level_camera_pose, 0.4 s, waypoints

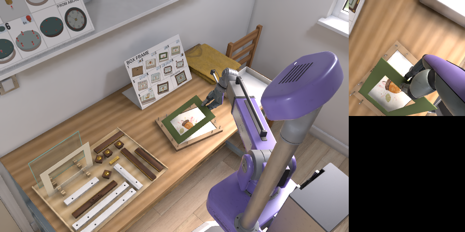R 239 1269 1267, -73 56 -40, 40 82 40, 0, tips 16 40 122, 21 55 121, 2 53 123, -12 51 119, -27 49 106. Base. Camera 1390, 5 73 68, 100 -6 0
R560817567427556460540582540000t500500500i500500500m500500500r500500500l500500500 B500500500

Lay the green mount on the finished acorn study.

R561824567438569464555572543010t499493499i500510502m499507500r499508500l500510501
